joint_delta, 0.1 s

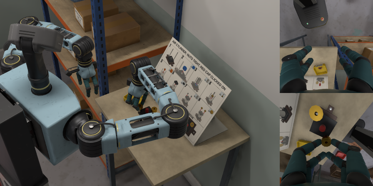R joints 90 34 -89 106 93 -87 -122, 430 -68 128, -3 8 -100, -97 -24 1, 20, tips 18 -18 131, 19 18 131, -19 5 127, -19 -8 127. L joints 89 51 -82 134 95 -96 -22, 329 135 159, 0 0 -100, 26 96 0, 72, tips 19 44 131, 19 -44 131, -19 -44 131, -19 44 131. Torso joints 658. Base. Camera -340 -859 1255, 51 51 -69, 71 -70 1

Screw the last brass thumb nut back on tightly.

R511499488501474514877485t500511496i500485495m500496499r500503499 L499500499500499501500499t500500500i500500500m500500500r500501500 B500500500
